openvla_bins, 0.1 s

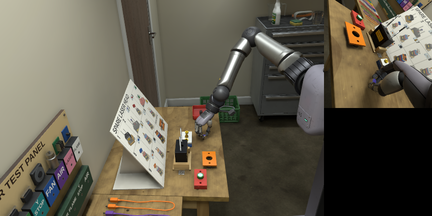R 191 122 1190, 9 87 49, -90 28 -32, 9, tips 13 26 104, 18 49 105, 3 47 106, -11 42 102. Base. Camera 734, -10 -86 -49

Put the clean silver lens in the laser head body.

125 119 119 128 128 128 0 128 128 128 128 128 128 128 128 128 128 128 128 128 128 128
